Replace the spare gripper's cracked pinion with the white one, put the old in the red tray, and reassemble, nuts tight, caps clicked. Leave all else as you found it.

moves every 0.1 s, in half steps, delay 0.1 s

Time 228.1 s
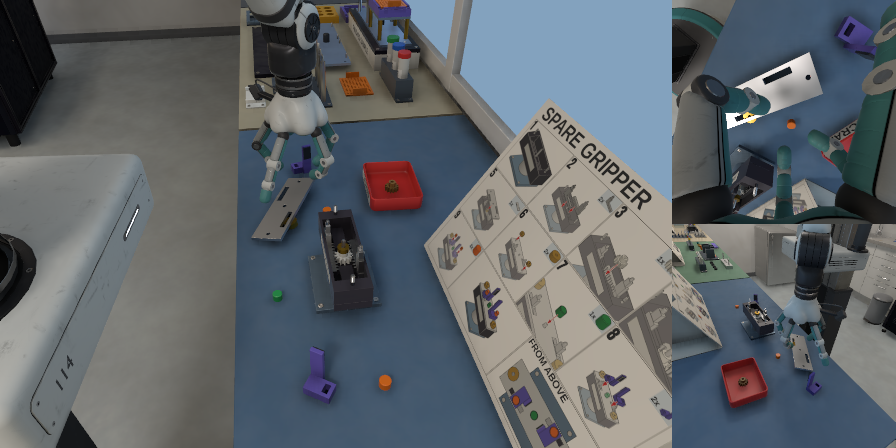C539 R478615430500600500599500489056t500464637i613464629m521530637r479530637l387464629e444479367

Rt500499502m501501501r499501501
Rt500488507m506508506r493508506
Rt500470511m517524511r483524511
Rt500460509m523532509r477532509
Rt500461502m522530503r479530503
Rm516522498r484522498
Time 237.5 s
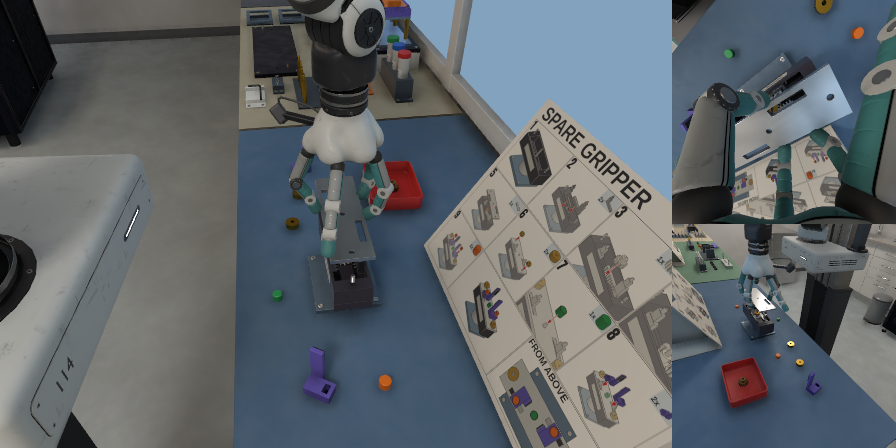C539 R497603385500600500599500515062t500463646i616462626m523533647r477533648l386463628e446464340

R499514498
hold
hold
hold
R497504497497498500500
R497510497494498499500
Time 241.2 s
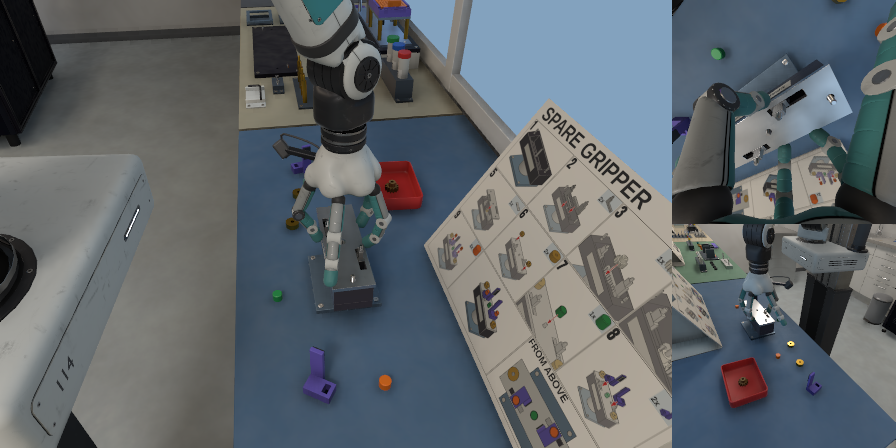C539 R497614385500600498599500516062t500463646i616462626m523533647r477533648l386463628e452469346

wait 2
R497500497t500501500i502500498m499497499r501498499
R497498497t500501500i501500499m500499500r500499500
R497486497503500500500t500501500i499500500m501500500r499500500
R497474497504500499500t500500499i499500501
R497460497m501500500r499501500
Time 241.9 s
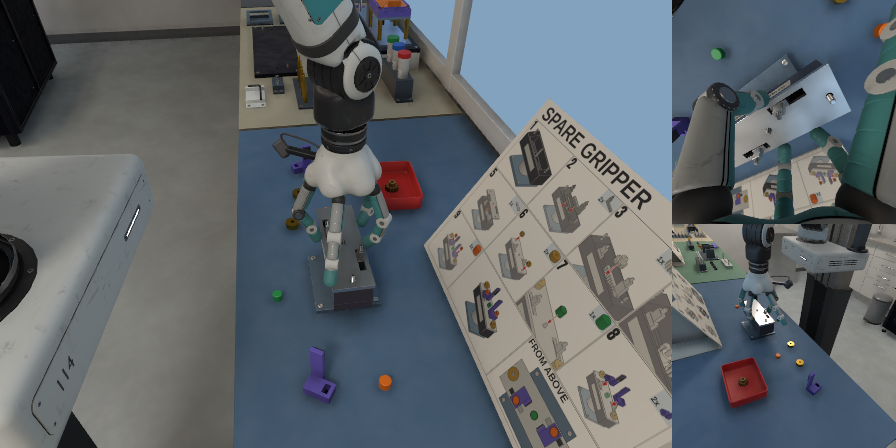C539 R497612385500600499599500516064t500462647i616462626m524533648r477533648l386463628e451468344

R499452498t500496500i499500501m501502500r498502500
R499458498501500502500t500493500i498501502m503504499r497504499l501500501
R499470498i498501502r497504499
R500484497t500496500i498501502
Rr499501500
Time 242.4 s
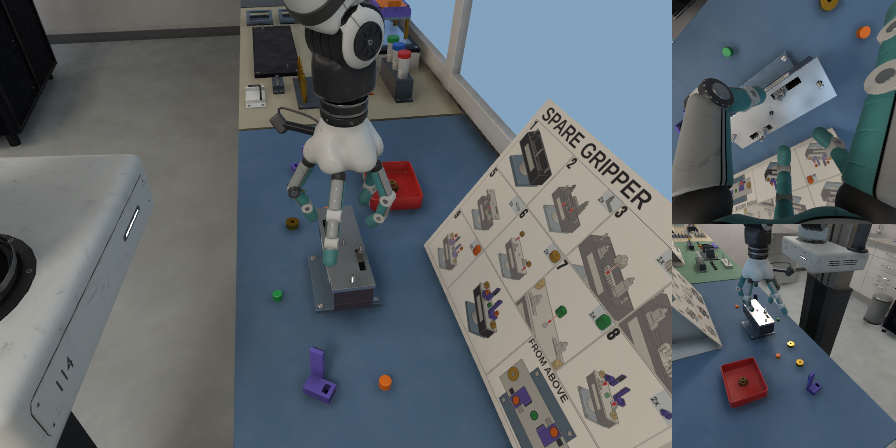C539 R497603385500600500599500516075t500455646i614463628m527537647r473537647l387463629e446464340

hold
hold
Rt500497502i498501502m501502501r499502501l501500502
Rt500487504i492503507m508510503r492510503l508503507
Rt500476503i483505513m517523503r483522503l518506513
Rt500465499i477507514m522530499r478530499l524508515
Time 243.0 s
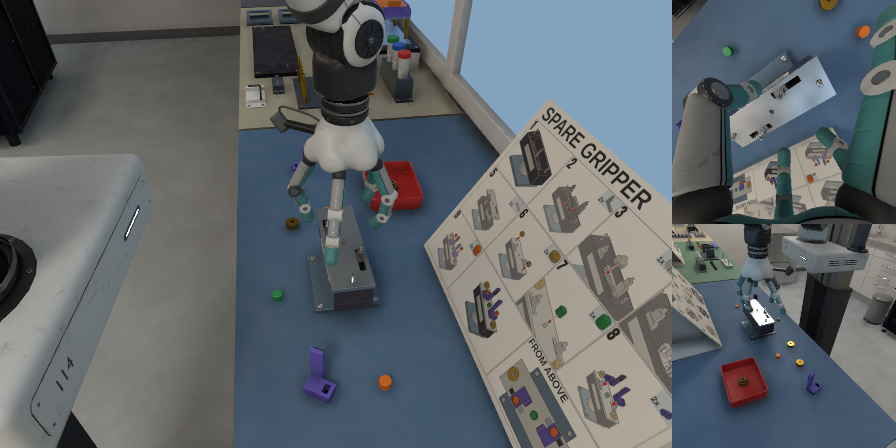C539 R497603384500600500599500516103t500441650i605466635m535548650r465548650l397466637e446464340

Rt500469496i480506511m518525496r482525496l518506509
Ri488504506
Rm504506498r496506498
Rt500498500
hold
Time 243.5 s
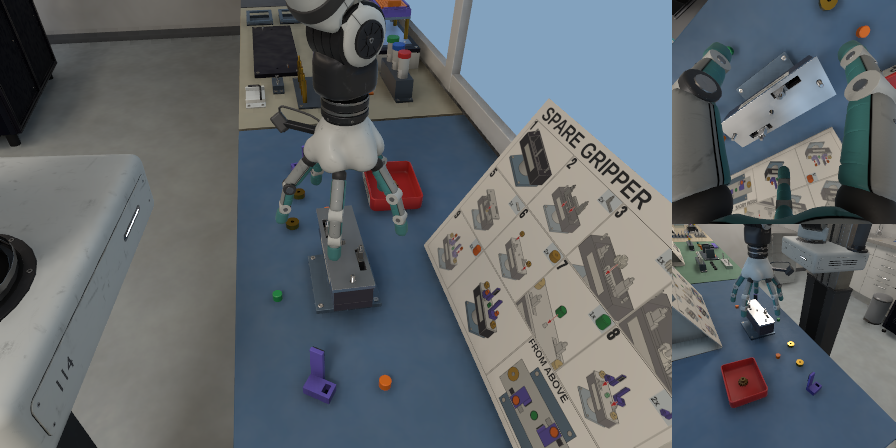C539 R497603384500600500599500516158t500410646i586472646m553573646r447573647l415472646e446464340

hold
Rt500507500i496501500m498496500r502497500l504501500
Rt500510500i493502500m495493500r504494500l507502500
Rt500511500i491503500m494492500r506492500l509503500
Rt500509500i491503500m494492500r506492500l509503500
Rt500506500i490503500m494492500r506492500l510503500
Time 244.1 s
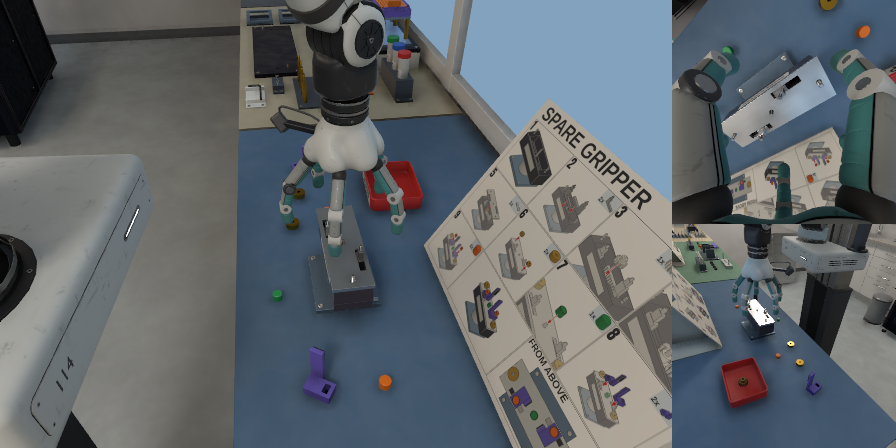C539 R497603384500600500599500516141t500423647i575475647m546564647r454564647l425476647e446464340

Rt500505500i490503500m494492500r506492500l510503500
Rt500505500i490504500m494491500r506491500l511503500
Rt500506500i490504500m493491500r506491500l511504500
Rt500506500i489504500m493491500r507491500l511504500
Rt500507500i489503500m493491500r507491500l511504500
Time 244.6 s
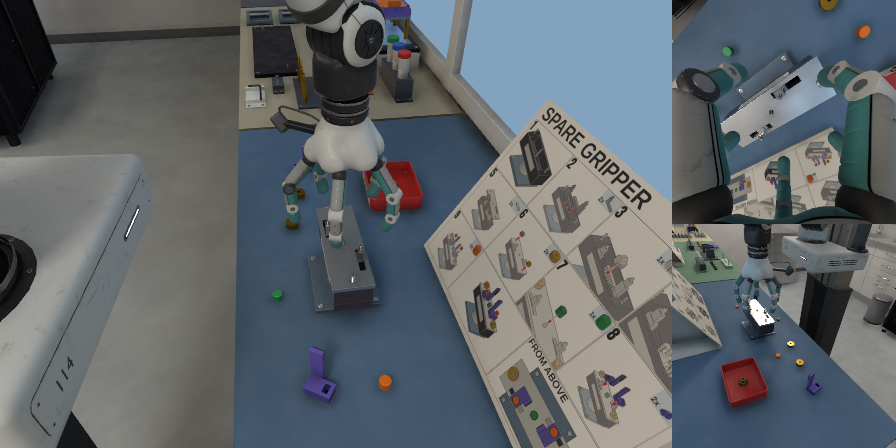C539 R497603384500600500599500516113t500432647i560481647m536550647r463551647l441481647e446464340

Rt500508500i489503500m493491500r507491500l511503500
Rt500508500i489503500m493491500r507491500l511503500
Rt500509500i489504500m493490500r507491500l511503500
Rt500508500i489504500m493490500r507491500l511504500
Rt500509500i489504500m493490500r507490500l511504500
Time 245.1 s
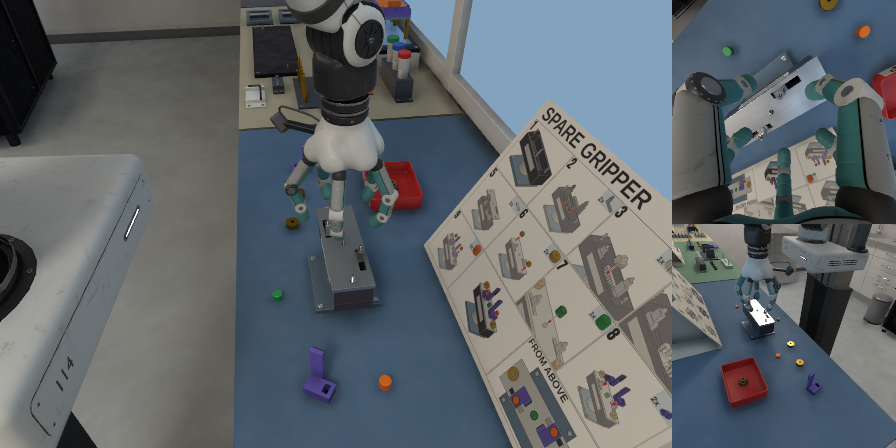C539 R497603384500600500599500516081t500445647i543486647m526536647r473537647l458486647e446464340

Rt500510500i489504500m493491500r507490500l511504500
Rt500511500i489504500m494491500r507490500l511504500
Rt500511500i489504500m494491500r507491500l511504500
Rt500511500i494502500m497495500r504495500l506502500
Rt500511500i494502500m497495500r504495500l506502500
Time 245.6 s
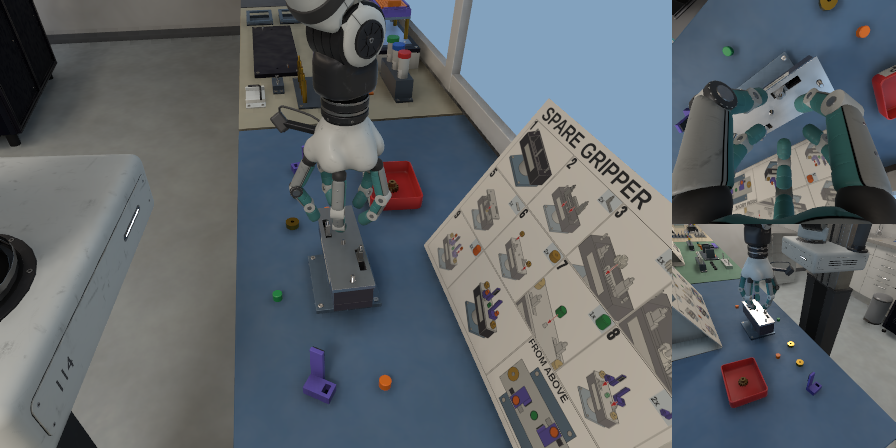C539 R497603384500600500599500516049t500462647i528491647m517524647r483524647l473491647e446464340

Rt500511500m498497500
Rt500506499i497501499r502497499
Rt500506499
Rt500505498i493502497m495494497r504494497l507502497
Rt500501500i499500500m499499500r500499500l500500499
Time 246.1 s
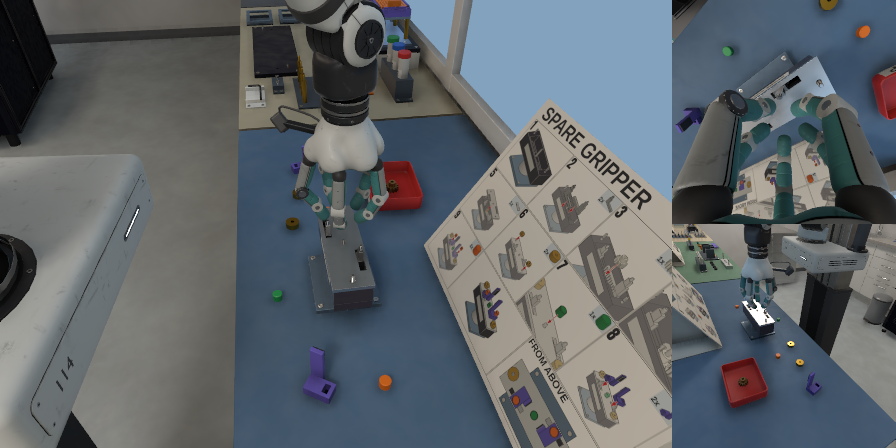C539 R497603384500600500599500516033t500474646i523493646m514520646r486519646l478493646e446464340

Rt500501500i499500500m499499499r500499500l501500499
Rt500500501i502499501m502502501r498502501l497499501
Ri502499501
hold
R494496505500496500500
R490490516500490500500
R484492537499474498500
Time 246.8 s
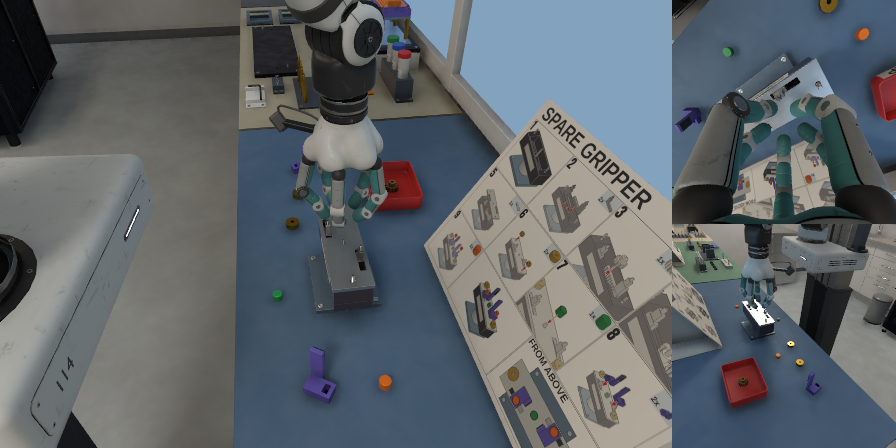C539 R496603386500600500598500519034t500475647i524492647m515520646r485520646l477493646e446464341

R475502560500454500500
R468514577500434500500
R464520582500418500500
R464524582500410500500
R466526578503408500500
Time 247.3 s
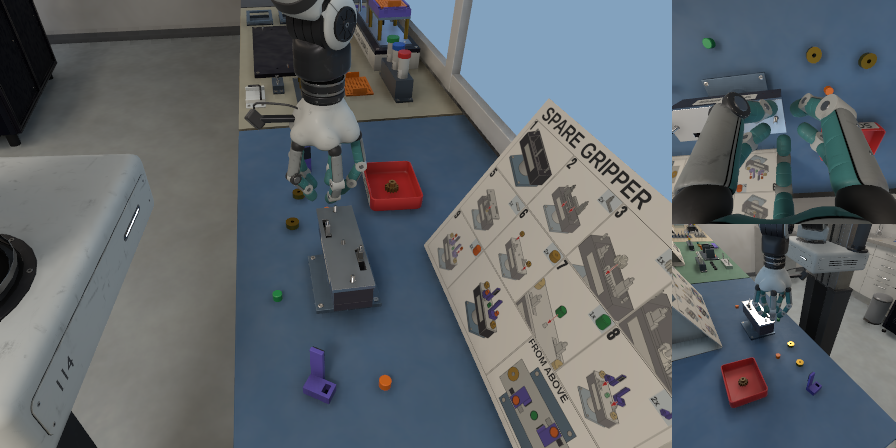C539 R488607406500600499568501573034t500475647i524492647m515520646r485520646l477493646e445469352

R468528577503408500500
R468530577500408500500
R466532578500410500500
R466536578501414502500
R471536568501430502500
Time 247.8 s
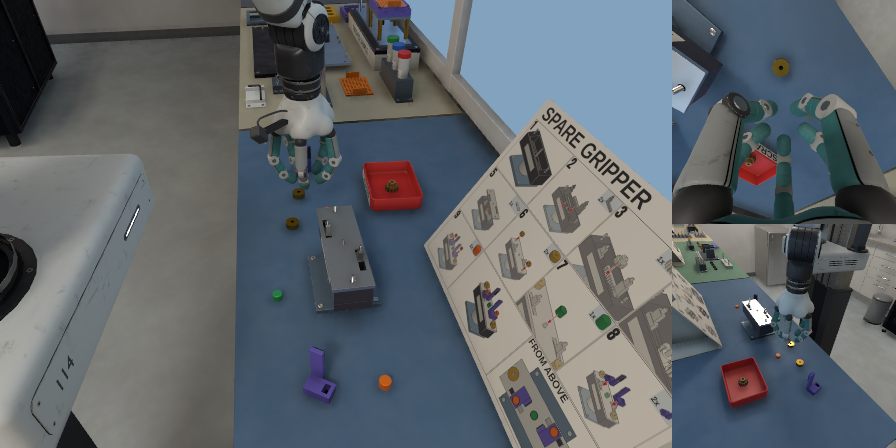C539 R480616428500600499491501600034t500475647i524492647m515520646r485520646l477493646e445479367

R477536553502450499500
R484532534502468499500
R492528515503484500500
R497518503
R499506498
